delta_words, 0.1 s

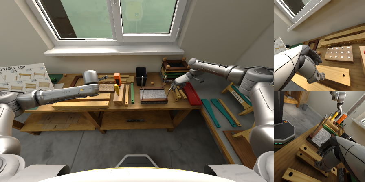R 347 599 533, 0 100 0, -100 0 -10, 18, tips 16 33 134, 25 68 135, 7 68 135, -11 67 132. L -317 546 489, 0 100 0, 63 0 -77, 35, tips 14 -25 134, 25 -76 135, 7 -76 135, -11 -77 132. Base. Head 0 49. Camera 669, 0 75 66, 100 0 0

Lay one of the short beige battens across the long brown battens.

R left 13 up 56 near 2 tipaway 0 close 15t503529488i498483494m500492497r500494498 L right 0 tipaway 0 close 1t500500500r499499500 B500500500
